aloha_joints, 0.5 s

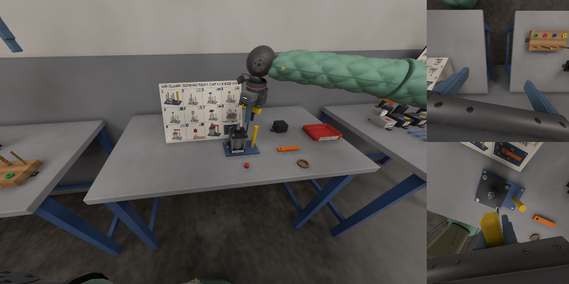R joints 102 40 -90 116 -79 93 26, 664 -83 195, 0 0 -100, 76 -65 0, 17. L joints 12 121 2 100 123 -98 10, 546 656 448, 0 0 -100, 0 100 0, 110. Torso joints 574. Base. Camera 143 12 502, 76 8 -65, 10 -99 0
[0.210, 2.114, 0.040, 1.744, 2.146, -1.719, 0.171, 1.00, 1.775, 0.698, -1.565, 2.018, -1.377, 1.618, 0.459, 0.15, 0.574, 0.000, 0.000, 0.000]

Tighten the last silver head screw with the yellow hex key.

[0.210, 2.113, 0.039, 1.745, 2.145, -1.718, 0.171, 1.00, 1.831, 0.692, -1.635, 2.019, -1.356, 1.572, 1.560, 0.01, 0.575, 0.000, 0.000, 0.000]
